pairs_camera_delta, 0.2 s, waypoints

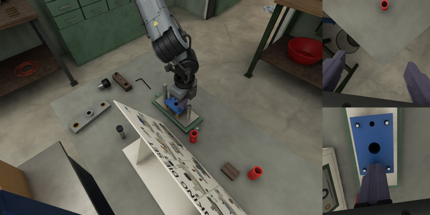R 83 -9 697, 5 61 79, 69 -59 41, 0. L 418 55 335, -9 66 74, 28 -70 66, 94. Base. Camera 627, -5 -61 -79

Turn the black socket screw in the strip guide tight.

R: position x=+0 y=+0 z=+0 rotation rx=-1.4 ry=-16.9 rz=-22.0 | L: position x=+0 y=+0 z=+0 | base forward=+0 left=+0 turn_left=+0.0
